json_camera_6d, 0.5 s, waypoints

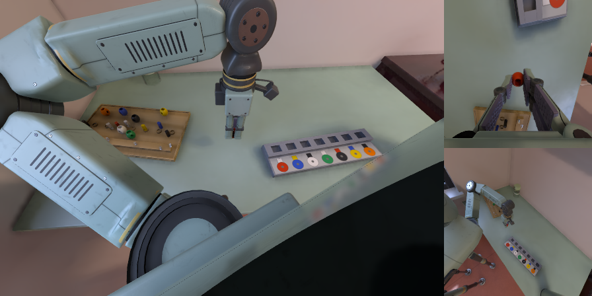R 32 -53 419, -1 54 84, 0 84 -54, 20. Base. Head -27 57. Camera 427, 0 -54 -84
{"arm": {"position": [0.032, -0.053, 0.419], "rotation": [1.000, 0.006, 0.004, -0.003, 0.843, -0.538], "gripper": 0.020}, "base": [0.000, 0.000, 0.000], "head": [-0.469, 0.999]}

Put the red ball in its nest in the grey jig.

{"arm": {"position": [0.148, -0.037, 0.418], "rotation": [0.990, -0.122, 0.073, 0.142, 0.833, -0.535], "gripper": 0.017}, "base": [0.000, 0.000, 0.000], "head": [-0.469, 0.999]}
